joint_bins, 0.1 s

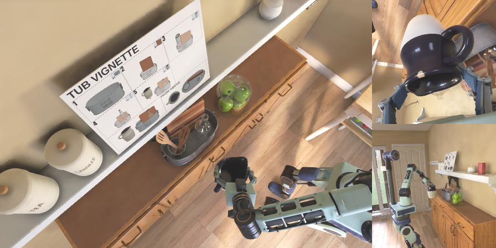R joints -41 36 2 81 -44 82 119, 540 206 203, 32 -62 -72, 89 46 0, 114. Torso joints 400. Base. Camera 626 448 1154, 18 -32 -93, -87 -49 0

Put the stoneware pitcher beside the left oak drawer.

128 128 128 129 128 128 128 194 128 133 133 128
